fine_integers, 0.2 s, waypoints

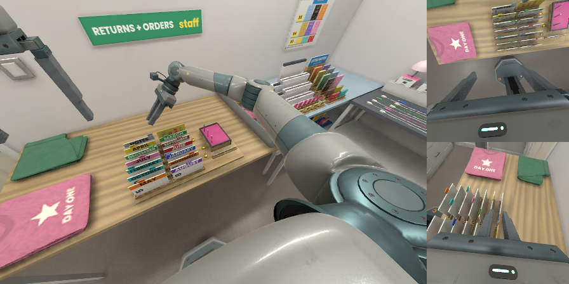R 732 -14 1021, -3 69 -72, 100 3 0, 26. L 461 155 1279, 0 0 -100, 0 -100 0, 128. Base. Camera 126 -36 1462, 59 -31 -75, -46 -89 0
73203,-1445,102087,-17386,-17963,-6950,2572,46149,15519,127919,-31400,-5,35,12800,0,0,0

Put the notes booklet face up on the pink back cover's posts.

73915,1945,102920,-18033,-18126,-6567,2572,46144,15511,127921,-31404,-5,28,12800,4,-5,-3
